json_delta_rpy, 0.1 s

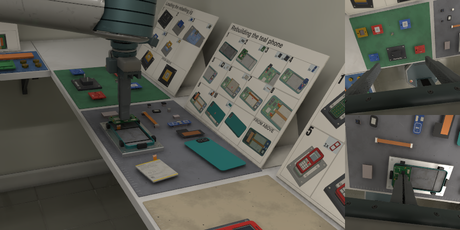R 546 -127 870, 0 0 -100, 3 -100 0, 2. L 555 247 1073, 0 0 -100, 0 -100 0, 128. Base. Camera 229 -1166 1314, 38 85 -38, 92 -39 4

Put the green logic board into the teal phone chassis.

{"right": {"position": {"x": 0.0, "y": 0.4, "z": -2.5}, "rotation": {"roll": 0.0, "pitch": 0.0, "yaw": -0.9}, "grip": 0.03}}
